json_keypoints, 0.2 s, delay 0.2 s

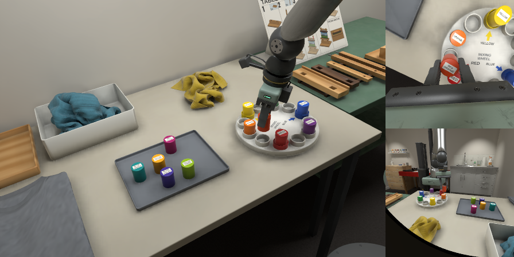R 249 -371 869, 10 -15 -98, -83 -57 1, 33. Base. Camera 715 156 1361, -34 -73 -60, -87 48 -9
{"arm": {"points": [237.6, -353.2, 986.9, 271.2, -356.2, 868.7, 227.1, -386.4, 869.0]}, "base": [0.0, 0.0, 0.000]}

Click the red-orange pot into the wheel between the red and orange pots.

{"arm": {"points": [236.9, -354.5, 955.4, 266.5, -360.2, 837.2, 230.5, -384.9, 837.4]}, "base": [-0.1, 0.0, 0.000]}
